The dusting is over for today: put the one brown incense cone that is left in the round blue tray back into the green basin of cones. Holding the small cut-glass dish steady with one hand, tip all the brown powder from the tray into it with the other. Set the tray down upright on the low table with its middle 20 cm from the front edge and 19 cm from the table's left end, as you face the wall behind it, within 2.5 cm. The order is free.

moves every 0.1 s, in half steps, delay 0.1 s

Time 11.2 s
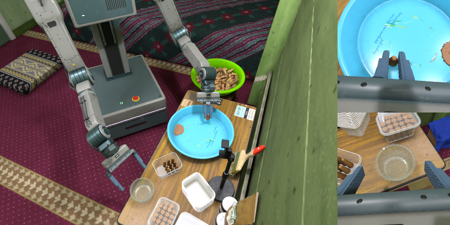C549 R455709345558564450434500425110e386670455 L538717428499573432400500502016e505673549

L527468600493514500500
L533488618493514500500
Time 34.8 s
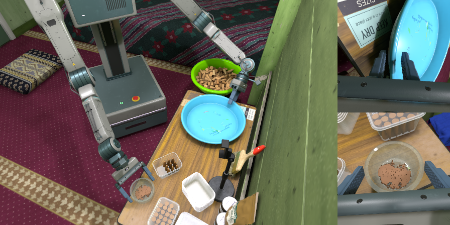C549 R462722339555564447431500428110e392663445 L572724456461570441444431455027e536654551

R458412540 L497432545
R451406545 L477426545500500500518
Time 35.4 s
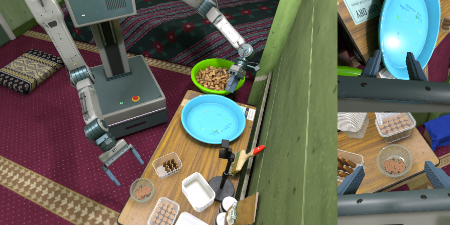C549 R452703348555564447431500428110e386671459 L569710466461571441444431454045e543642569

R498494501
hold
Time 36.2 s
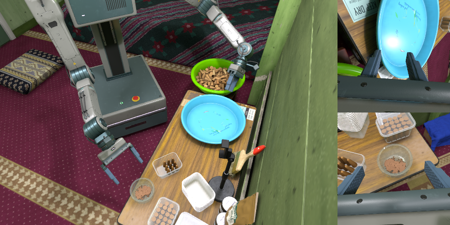C549 R452702348556564447431500428110e385672460 L568709466461571441444431454045e543640571

hold
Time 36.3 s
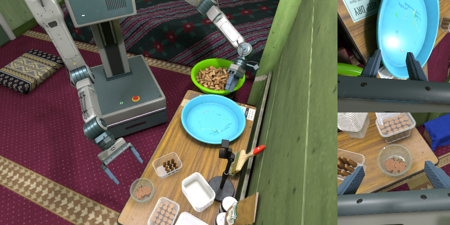C549 R452702348555564447431500428110e385672460 L568709466461571441444431454045e543640571

hold
hold
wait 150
done
